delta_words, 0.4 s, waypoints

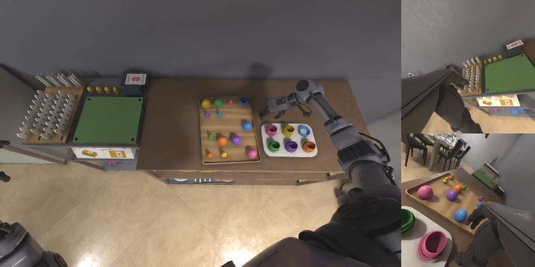R 356 768 409, 0 100 -1, -100 0 3, 60, tips 14 9 124, 24 84 126, 5 84 125, -11 40 66, -27 38 60. L -583 485 114, 0 100 0, 49 0 -87, 96, tips 15 12 123, 26 -105 124, 5 -106 125, -16 -106 122, -40 -102 103. Camera 851, 0 92 38, 100 0 0

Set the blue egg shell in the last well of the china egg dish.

R left 90 away 112 tipaway 1 cw 29 open 1t500500500i500501500m500500500r500500499l500500500 L tipaway 0
